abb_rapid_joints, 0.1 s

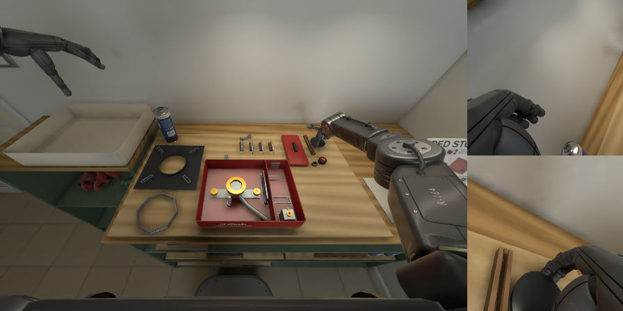R joints 82 34 -111 38 77 -40 50, 704 -418 30, 0 0 -100, 87 -50 1, 64, tips 13 2 104, 20 79 105, 5 80 105, -9 34 53, -18 33 48. L joints 143 76 -117 94 118 -60 -15, 523 361 407, 26 -16 -95, -81 50 -31, 81, tips 13 10 103, 18 -89 104, 3 -90 105, -11 -90 102, -24 -88 86. Torso joints 743. Base. Head 0 48. Camera 133 1 561, 67 0 -74, 0 -100 0
T_ROB_R: MoveAbsJ [82.0,34.3,-111.5,37.9,77.1,-39.8,50.0], vmax, fine, tool0;
T_ROB_R: g_MoveTo 64.1;
T_ROB_R: Set_thumb [12.5,2.3,104.5];
T_ROB_R: Set_index [20.4,78.5,105.5];
T_ROB_R: Set_middle [5.0,79.5,105.2];
T_ROB_R: Set_ring [-8.6,33.9,52.9];
T_ROB_R: Set_little [-17.5,32.8,48.0];
T_ROB_L: MoveAbsJ [143.0,75.8,-117.4,93.5,117.6,-60.1,-15.3], vmax, fine, tool0;
T_ROB_L: g_MoveTo 80.6;
T_ROB_L: Set_thumb [12.6,10.3,103.3];
T_ROB_L: Set_index [17.7,-89.0,104.3];
T_ROB_L: Set_middle [3.3,-89.5,105.2];
T_ROB_L: Set_ring [-10.6,-90.1,102.1];
T_ROB_L: Set_little [-23.6,-87.9,85.7];
Set_torso [742.8];
Set_base [0.0,0.0,0.0];
Set_head [0.0,47.9];

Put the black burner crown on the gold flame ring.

T_ROB_R: g_MoveTo 49.1;
T_ROB_R: Set_thumb [12.9,19.2,104.3];
T_ROB_R: Set_index [19.8,69.8,106.2];
T_ROB_R: Set_middle [5.0,71.6,105.1];
T_ROB_R: Set_ring [-8.5,33.8,50.8];
T_ROB_R: Set_little [-17.4,32.8,45.2];
